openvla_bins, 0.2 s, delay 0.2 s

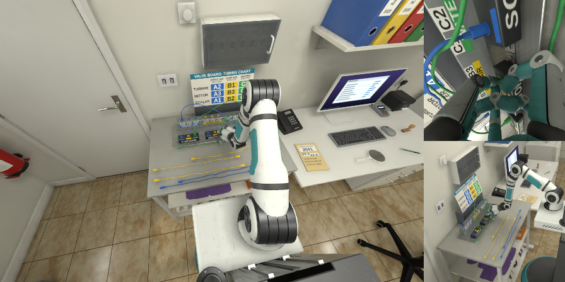R 80 -75 1088, -27 -32 91, -85 53 -7, 14, tips 0 -3 144, 26 -8 108, 16 21 108, -8 14 146, 20 7 93. Base. Camera 1732, 0 -59 -81

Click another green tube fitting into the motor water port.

128 129 129 128 134 134 20 128 128 128 128 128 128 128 128 128 128 128 128 128 128 128 128 128 128
